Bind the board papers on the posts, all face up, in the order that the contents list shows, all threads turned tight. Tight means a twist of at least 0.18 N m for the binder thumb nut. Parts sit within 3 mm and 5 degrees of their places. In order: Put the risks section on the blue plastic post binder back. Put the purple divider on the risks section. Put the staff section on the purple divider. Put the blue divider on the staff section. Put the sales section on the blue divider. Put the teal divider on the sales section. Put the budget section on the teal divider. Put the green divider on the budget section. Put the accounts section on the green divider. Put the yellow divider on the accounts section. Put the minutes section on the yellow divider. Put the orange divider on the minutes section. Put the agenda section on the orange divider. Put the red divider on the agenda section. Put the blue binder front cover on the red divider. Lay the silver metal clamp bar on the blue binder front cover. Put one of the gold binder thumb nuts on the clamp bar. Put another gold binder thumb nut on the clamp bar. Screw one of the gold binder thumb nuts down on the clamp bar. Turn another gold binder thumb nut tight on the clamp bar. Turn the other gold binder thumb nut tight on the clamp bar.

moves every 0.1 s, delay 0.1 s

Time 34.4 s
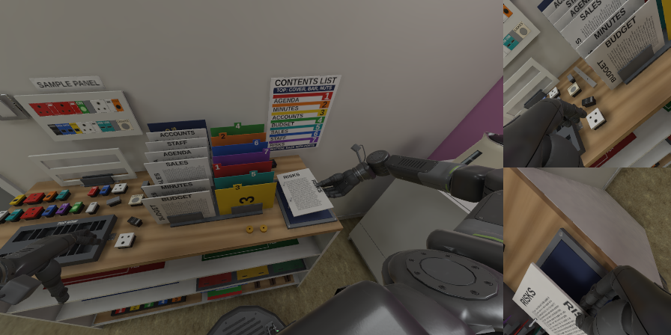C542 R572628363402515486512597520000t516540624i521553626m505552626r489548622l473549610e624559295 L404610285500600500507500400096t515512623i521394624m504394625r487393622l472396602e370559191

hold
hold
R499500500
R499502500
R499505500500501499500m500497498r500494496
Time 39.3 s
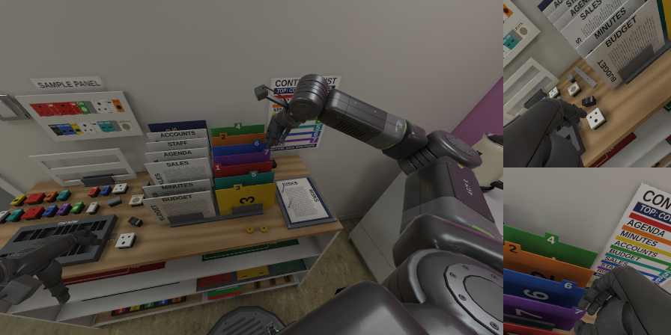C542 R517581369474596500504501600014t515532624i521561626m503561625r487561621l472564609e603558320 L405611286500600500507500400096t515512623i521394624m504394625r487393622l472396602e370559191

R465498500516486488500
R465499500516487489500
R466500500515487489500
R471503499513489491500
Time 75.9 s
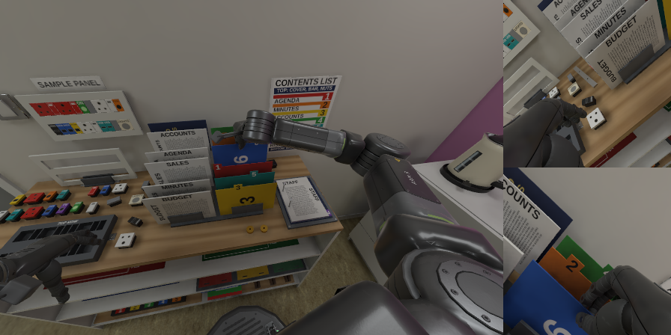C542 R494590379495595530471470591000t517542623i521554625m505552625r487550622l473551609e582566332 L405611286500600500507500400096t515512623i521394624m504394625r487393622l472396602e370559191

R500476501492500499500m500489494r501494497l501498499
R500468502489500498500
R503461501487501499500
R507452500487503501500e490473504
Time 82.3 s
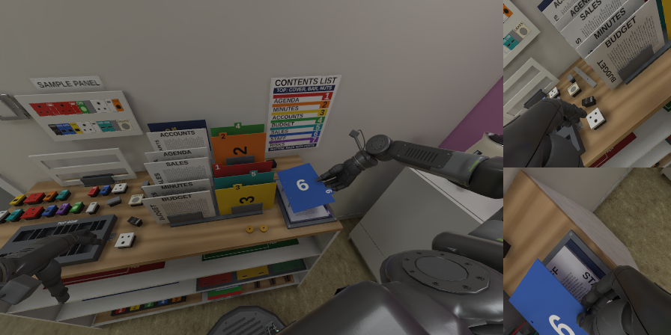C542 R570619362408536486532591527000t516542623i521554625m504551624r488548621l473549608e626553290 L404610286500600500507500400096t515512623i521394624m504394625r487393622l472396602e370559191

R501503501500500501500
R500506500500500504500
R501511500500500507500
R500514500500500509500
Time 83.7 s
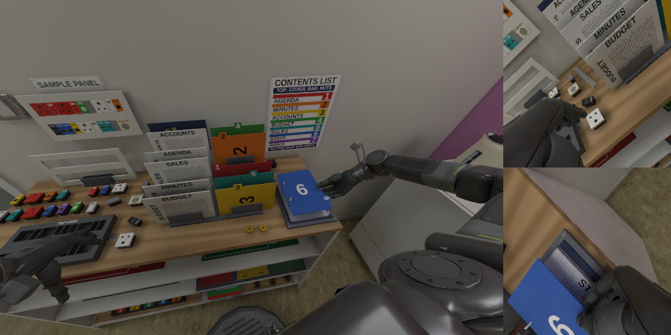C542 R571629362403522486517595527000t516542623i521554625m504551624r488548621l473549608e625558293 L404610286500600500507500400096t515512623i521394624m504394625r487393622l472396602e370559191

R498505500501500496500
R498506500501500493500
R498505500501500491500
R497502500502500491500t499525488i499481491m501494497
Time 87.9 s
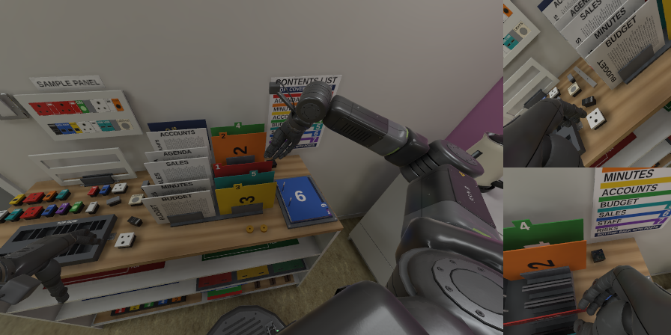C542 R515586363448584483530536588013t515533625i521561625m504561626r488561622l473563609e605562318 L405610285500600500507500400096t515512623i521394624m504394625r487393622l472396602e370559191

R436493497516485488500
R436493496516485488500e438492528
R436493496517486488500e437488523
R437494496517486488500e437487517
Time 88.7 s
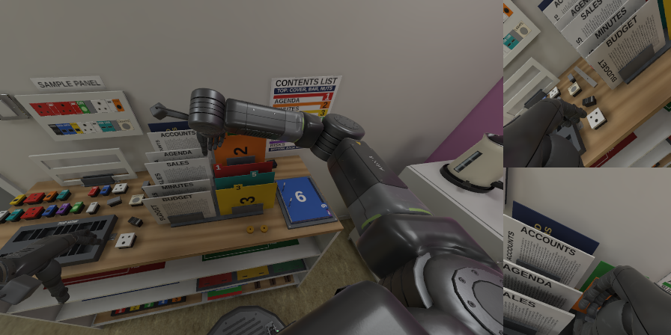C542 R464581362483598511494488599013t515533625i521561625m504561626r488561622l473563609e555556338 L405610285500600500507500400096t515512623i521394624m504394625r487393622l472396602e371559191

R443496496516486489500e446488492
R454502496513489492500e456494491
R467508497509492494500e469499492
R483510499505495497500
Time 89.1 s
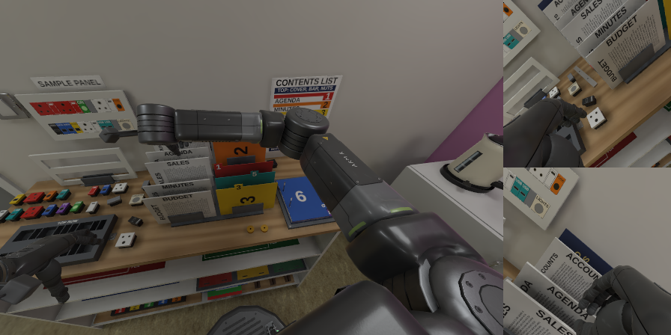C542 R443582361494596528474472592013t515533625i521561625m504561626r488561622l473563609e533552336 L405610286500600500507500400096t515512623i521394624m504394625r487393622l472396602e371559191

R494508500
R501506500
hold
hold
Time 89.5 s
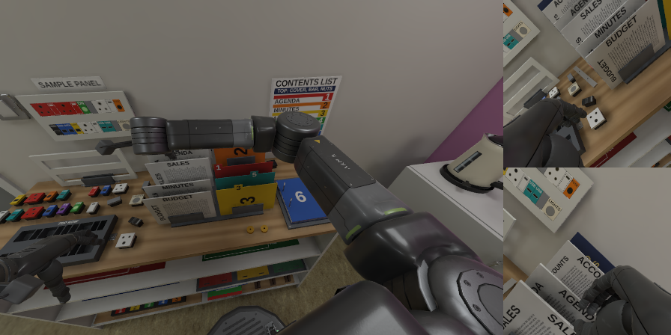C542 R440585362495595530471469591013t515533625i521561625m504561626r488561622l473563609e529553335 L405611286500600500507500400096t515512623i521394624m504394625r487393622l472396602e371559191

hold
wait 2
R503499500
hold
hold
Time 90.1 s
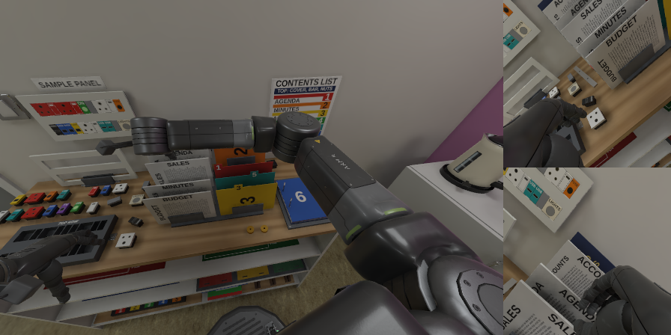C542 R440585362495595530471470591013t515533625i521561625m504561626r488561622l473563609e529553335 L405611286500600500507500400096t515512623i521394624m504394625r487393622l472396602e371559191

R502498499
hold
hold
R501502500
R501505500
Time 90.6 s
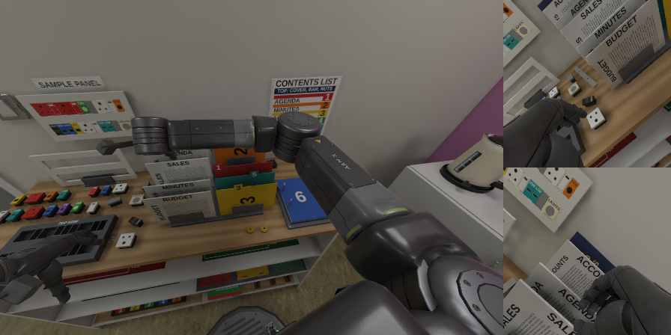C542 R440585361495595530471470591013t515533625i521561625m504561626r488561622l473563609e529553335 L405611286500600500507500400096t515512623i521394624m504394625r487393622l472396602e371559191

R501511499
R502515499
R502518499
R502516500t500504500i500497500m500497500r500497500l499497500
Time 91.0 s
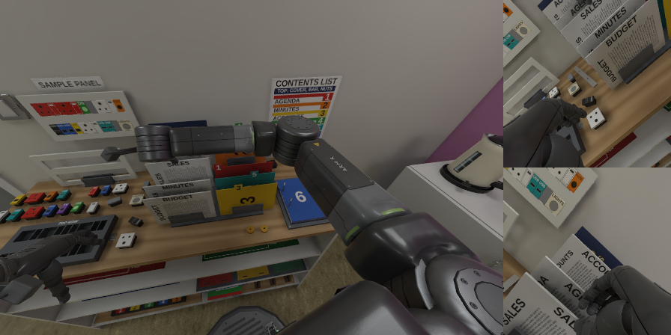C542 R440590361495595530471470591013t515533625i521561625m504561626r488561622l473563609e529556335 L405611286500600500507500400096t515512623i521394624m504394625r487393622l472396602e371559191

R502513499t500506500i500495500m500495500r500495500l499494500
R501507499t500506500i500495500m500494500r500495500
R501503499t500506500i500494500m500494500r500495500l500494500
Rt500502500i500497500m500494500r500495500l500495500
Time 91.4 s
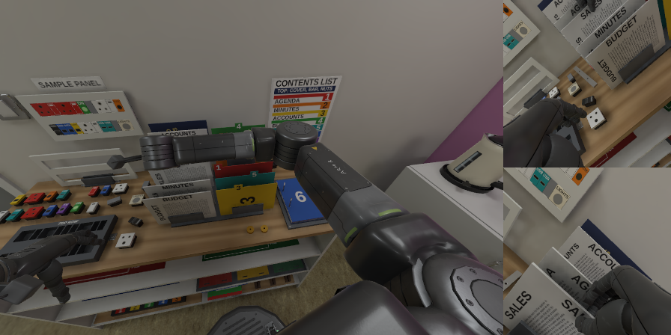C542 R440595361495595530471469591003t515538625i521557626m504555626r488556622l472557610e530559335 L405611286500600500507500400096t515512623i521394624m504394625r487393622l472396602e371559191

Rt501508497i500495498m500498499r500495500l500496500
Rt502523489i499488494m500495496
Rt505536480i499481491m501492494r500495498
Rt505537478i499479490m501490494r501493497
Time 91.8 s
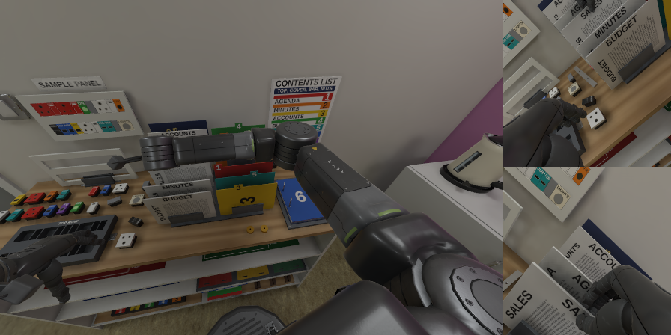C542 R440595361495595530471470591000t516541624i520556625m504554625r488553622l472553610e530559335 L405611286500600500507500400096t515512623i521394624m504394625r487393622l472396602e371559191

Rt505535479i501478489l500499500
R502497500t505534480m500489494r501492496
R503495501
R503490501499501500500
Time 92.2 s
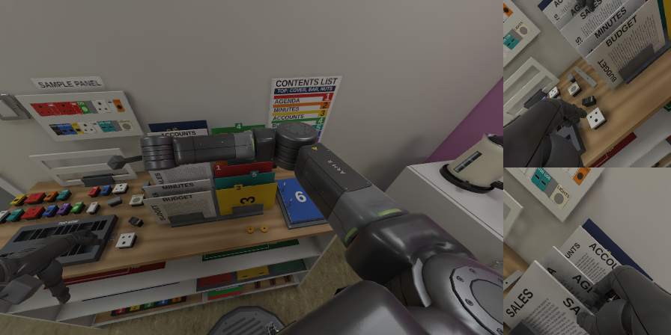C542 R441595361495595530470470591000t516542623i519556625m504554625r487552622l472552610e530559335 L405611286500600500507500400096t515512623i521394624m504394625r487393622l472396602e371559191

R502483501496501499500e498488500
R501476501493500499500e498483500
R501469502490500499500
R501460502489501498500
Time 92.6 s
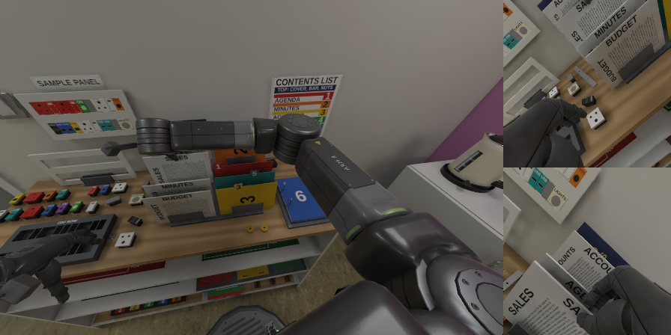C542 R441588361496597523470477592000t516542623i519555625m503554625r487552622l472552610e530555335 L405610285500600500507500400096t515512623i521394624m504394625r487393622l472396602e371559191

R501452501490501498500
R501446499492500499500
R503440499495501500500t502534480i501477489m501492496r501498499e493466492
R510441500497502501500
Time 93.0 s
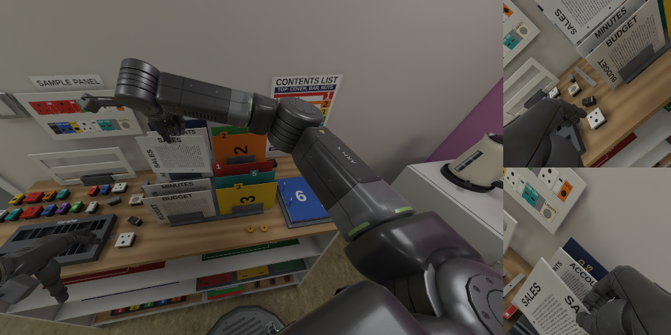C542 R441569361498599510470490595000t517542623i519556625m504552624r487548620l472552610e527545333 L405610285500600500507500400096t515512623i521394624m504394625r487393622l472396602e371559191

R519448501496505503500
R532463502492508506500
R545476503488511509500
R555488503486514510500
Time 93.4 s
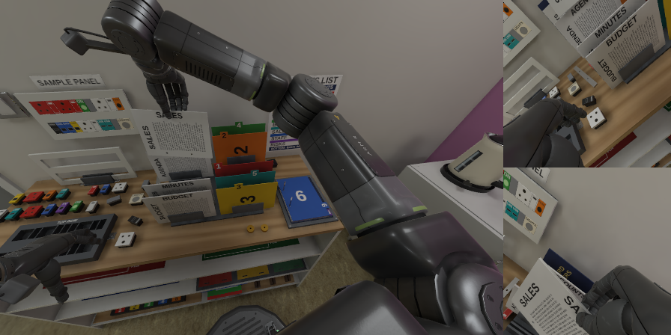C542 R449550362493600503479496598000t517542623i520556625m504552624r488549620l472552610e530535332 L405610286500600500507500400096t515512623i521394624m504394625r487393622l472396602e371559191

R560496503484515511500e553504510
R560502502484515511500t501534481r500498499e557504507
R561506502483516512500e564503502
R560511502483516511500e563510498
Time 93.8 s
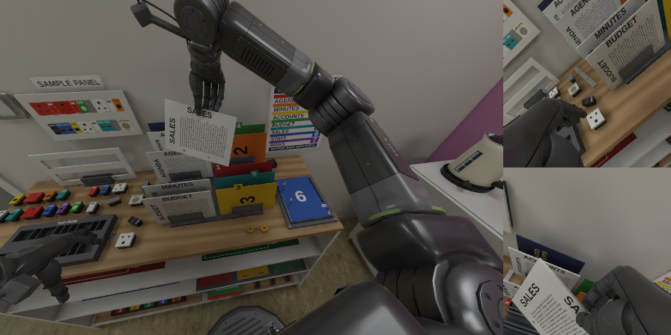C542 R471550362476596485498515599000t517542623i520556625m504553624r488549621l472552610e550538336 L405610286500600500507500400096t515512623i521394624m504394625r487393622l472396602e371559191

R561514502483516511500
R561517501483516511500
R561519502483515511500
R560520502483515511500t500534480
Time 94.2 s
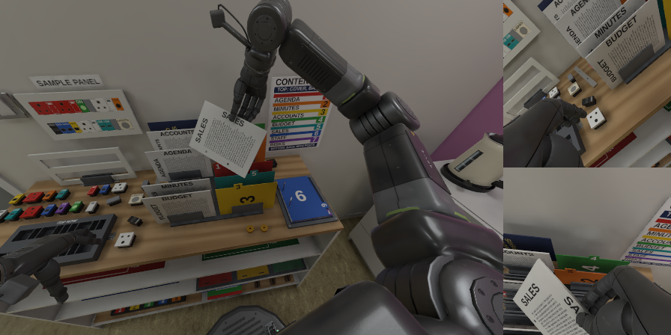C542 R494555362456585472515538591000t517542624i520556625m504553624r487549621l472552610e574544334 L405610285500600500507500400096t515512623i521394624m504394625r487393622l472396602e371559190

R560520501484515511500
R560520501484515512500e556518469
R561521501483516512500e554514464
R559520500483516511500e549510461
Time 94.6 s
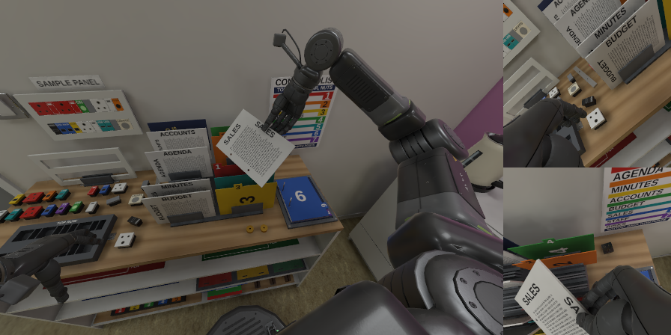C542 R518564362436569465525561575000t516542623i520556625m504553624r487549621l472552610e597554324 L405610285500600500507500400096t515512623i521394624m504394625r487393622l472396602e370559190

R559521500484515511500e544508459
R559521500484515511500
R559521500484515511500
R558523500483515511500
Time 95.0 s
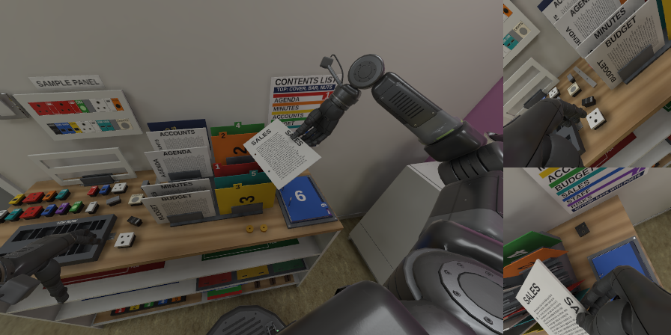C542 R541571362419549468528580553000t516542623i520556625m504553624r487549621l472552610e615557307 L405610285500600500507500400096t515512623i521394624m504394625r487393622l472396602e370559191

R558526500483516511500t499534480i499476488m501492496
R554529499485515511500
R550533499486513509500
R540535500489510507500i498478489
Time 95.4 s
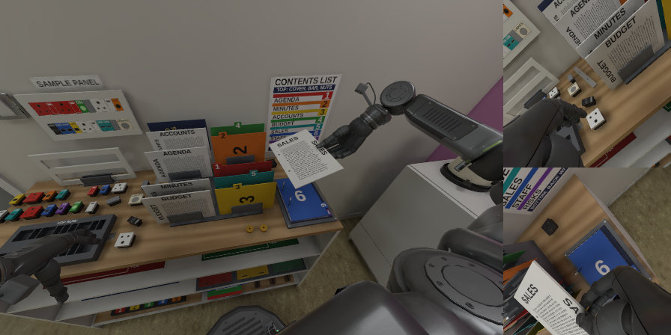C542 R563582362407529478522593529000t516542624i522555625m505553624r487550621l472552610e625554292 L404610285500600500507500400096t515512623i521394624m504394625r487393622l472396602e370559191

R526536500492507505500
R514533500496504503500
R505529500498502501500
R500522500
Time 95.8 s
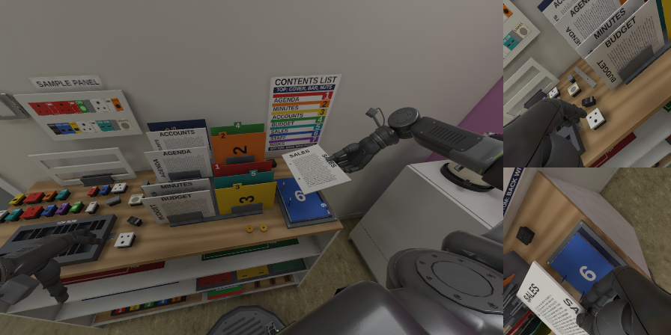C542 R573595362403521484518597517000t516542624i520555625m505553624r487550621l472552610e627552287 L404610285500600500507500400096t515512623i521394624m504394625r487393622l472396602e370559191

R498516500
R498508500
hold
R499500500
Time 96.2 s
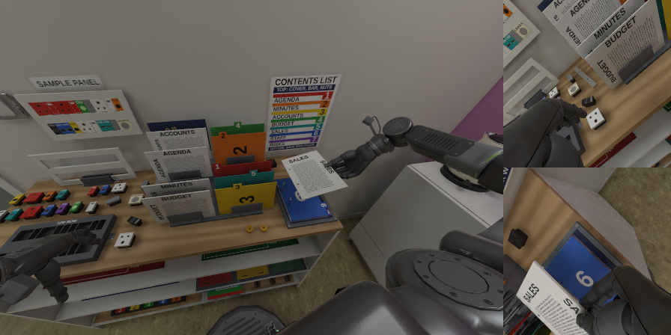C542 R573601362403521484518597517000t516542624i520555625m505553624r487550621l472552610e627553288 L404610285500600500507500400096t515512623i521394624m504394625r487393622l472396602e370559191

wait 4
R498499501
R496498501
hold
hold
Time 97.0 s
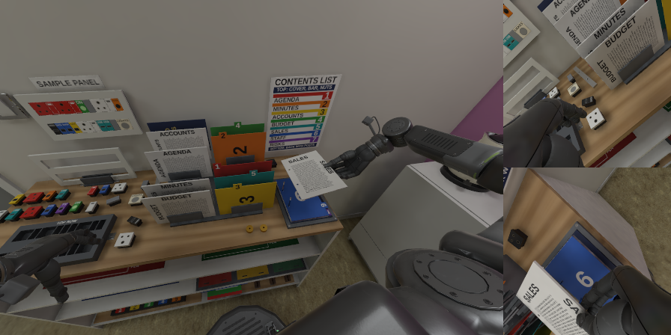C542 R573601362404521484518597517000t516542624i520555625m505553624r487550621l472552610e627553288 L404610285500600500507500400096t515512623i521394624m504394625r487393622l472396602e370559191

Rt498534481i499477489m500492497r501496498
hold
hold
R499502500t498535480i498479489
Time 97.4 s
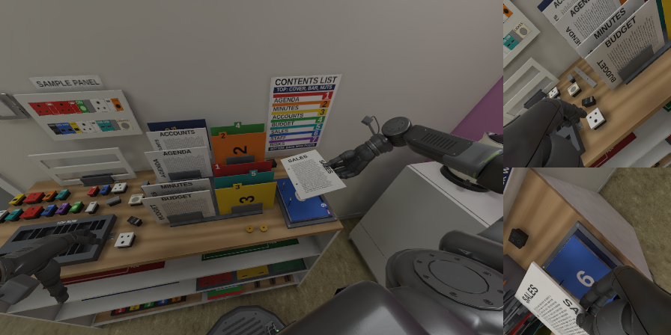C542 R572601362404521484518597517000t516541624i521555625m504553625r487550621l472552610e627553288 L404610285500600500507500400096t515512623i521394624m504394625r487393622l472396602e370559191

R498505500
R496511500501500499500
R495518500502500499500
R495523500502500498500
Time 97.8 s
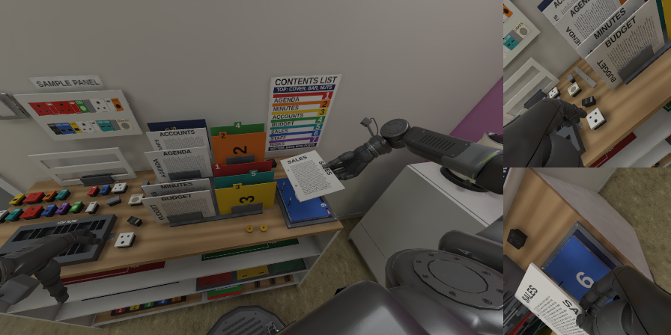C542 R572603362404521484519597517000t515541624i521554625m504553625r487550621l472552610e627553289 L404610285500600500507500400096t515512623i521394624m504394625r487393622l472396602e370559191

R495524500502501498500
R495520500
R496514500501500499500
R497507501
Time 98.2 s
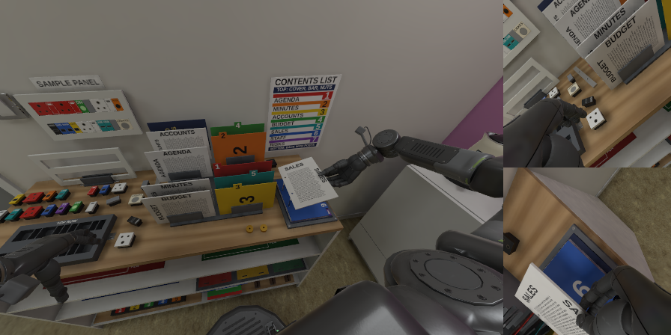C542 R570613362404524486521596520000t515541624i521554625m504553625r487550621l472552610e626554290 L404610285500600500507500400096t515512623i521394624m504394625r487393622l472396602e370559191

R499502500500500499500
R499500500
hold
hold
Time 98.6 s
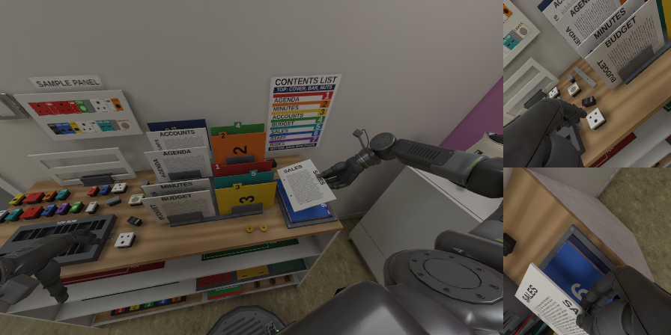C542 R570615362404525485522595520000t515541624i521554625m504553625r487550621l472552610e626555290 L404610285500600500507500400096t515512623i521394624m504394625r487393622l472396602e370559191

R500502500500500502500
R500506499500500503500
R500507499
R499505500
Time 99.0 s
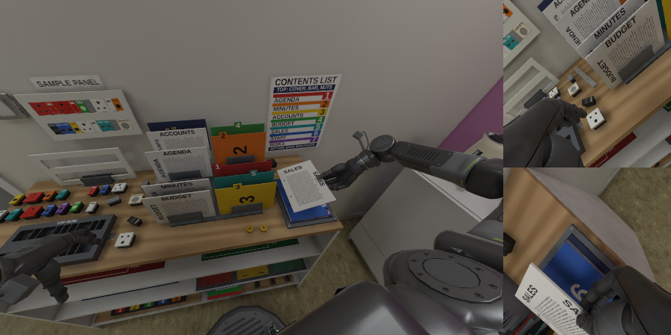C542 R570617362404523485520596520000t515541624i521554625m504553625r487550621l472552610e626555290 L404610285500600500507500400096t515512623i521394624m504394625r487393622l472396602e370559191

R500503501
R502502501
R503501501
R503501500
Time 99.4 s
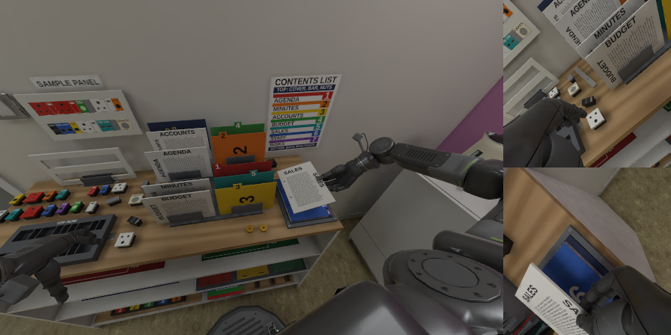C542 R571618362404523485519596520000t515541624i521554625m504553625r487550621l472552610e626556291 L404610285500600500507500400096t515512623i521394624m504394625r487393622l472396602e370559191

R502502500499500501500
R501504501499500502500
R501509501498500505500
R501513501498500508500
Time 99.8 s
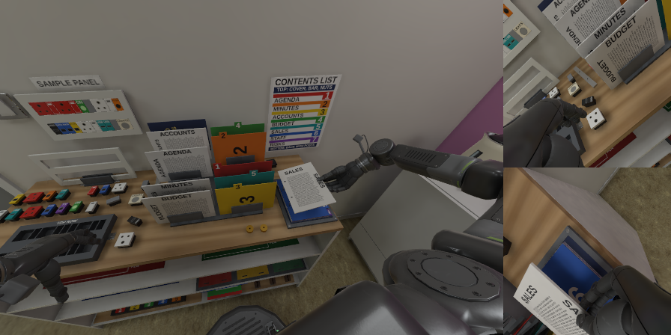C542 R571620363403521485518597519000t515541624i521554625m504553625r487550621l472552610e625556292 L405610285500600500507500400096t515512623i521394624m504394625r487393622l472396602e370559191

R500515500498500509500
R499515500498500508500
R499514500498500505500
R499511500499500503500
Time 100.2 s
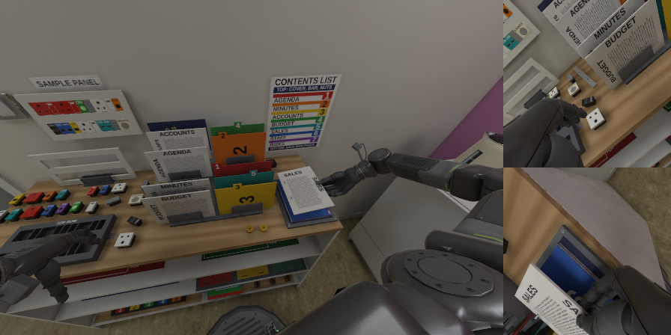C542 R572626362402509485506598516000t515541624i521554625m504553625r487550621l472552610e623560295 L404610285500600500507500400096t515512623i521394624m504394625r487393622l472396602e370559191

R499506500
hold
hold
hold
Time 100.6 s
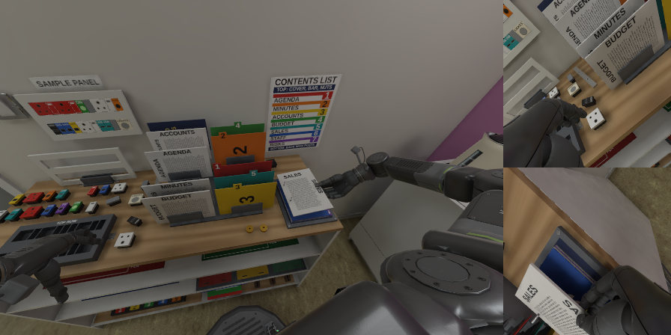C542 R572628363401507485505599516000t515541624i521554625m504553625r487550621l472552610e622562296 L404610285500600500507500400096t515512623i521394624m504394625r487393622l472396602e370559191

R499501500
R499503500
R499505500500500498500
R498505500501500494500t499528486i499484493m500494497r501496498
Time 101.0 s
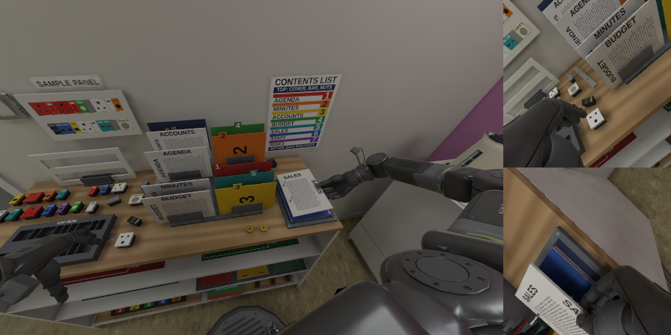C542 R572629363401508485505599516000t515541624i521554625m504553625r487550621l472552610e622562297 L404610285500600500507500400096t515512623i521394624m504394625r487393622l472396602e370559191

R497503500501500493500t499510496i500494498m500498499r500499500
R498500500501500493500t500499500i500501500m500501500r500501500l500501500
Ri499501500r500502500l500502500
Rt499499500i499502500m500502500r500502500l500503500
